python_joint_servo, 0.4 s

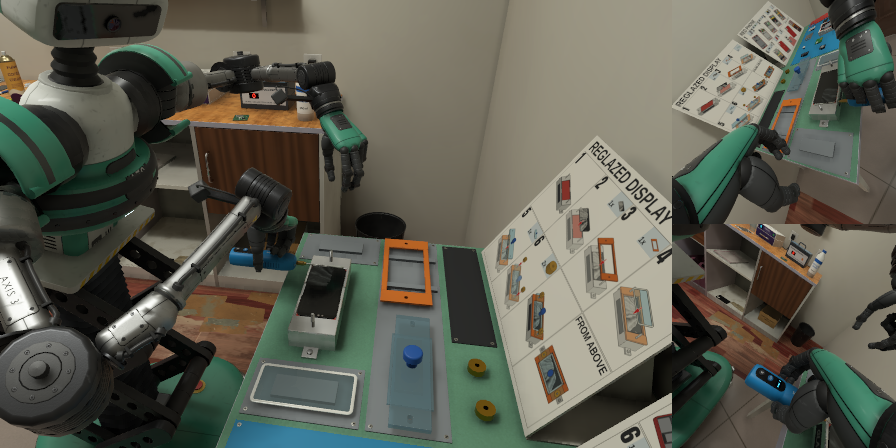R joints 64 41 -57 121 89 -77 -22, 362 -7 40, -15 0 -99, -6 100 1, 26, tips 15 26 123, 23 68 125, 6 68 124, -8 33 87, -21 39 94. L joints 90 74 -70 123 90 -61 3, 481 184 122, 1 -1 -100, -70 71 -1, 42, tips 15 -18 124, 24 -75 125, 6 -76 125, -10 -40 66, -21 -39 60. Torso joints 170. Base. Camera 595 -656 513, -12 85 -51, 99 15 1
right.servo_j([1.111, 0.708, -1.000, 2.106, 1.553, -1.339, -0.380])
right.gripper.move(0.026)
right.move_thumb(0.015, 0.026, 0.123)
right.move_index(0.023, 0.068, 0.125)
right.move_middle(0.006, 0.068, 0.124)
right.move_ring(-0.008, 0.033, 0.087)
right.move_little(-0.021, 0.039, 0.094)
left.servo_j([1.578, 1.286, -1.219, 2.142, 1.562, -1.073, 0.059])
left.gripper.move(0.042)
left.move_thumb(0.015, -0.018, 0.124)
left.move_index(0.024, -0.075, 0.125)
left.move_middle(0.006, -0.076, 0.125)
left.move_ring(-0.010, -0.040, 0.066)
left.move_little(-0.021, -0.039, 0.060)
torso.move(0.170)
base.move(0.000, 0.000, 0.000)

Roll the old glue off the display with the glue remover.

right.servo_j([1.116, 0.702, -0.997, 2.095, 1.571, -1.350, -0.379])
right.gripper.move(0.011)
right.move_thumb(0.016, 0.052, 0.114)
right.move_index(0.022, 0.056, 0.121)
right.move_middle(0.006, 0.056, 0.121)
right.move_ring(-0.010, 0.037, 0.093)
right.move_little(-0.020, 0.039, 0.094)
left.servo_j([1.578, 1.286, -1.219, 2.141, 1.563, -1.073, 0.058])
left.gripper.move(0.043)
left.move_thumb(0.015, -0.019, 0.124)
left.move_little(-0.021, -0.038, 0.059)
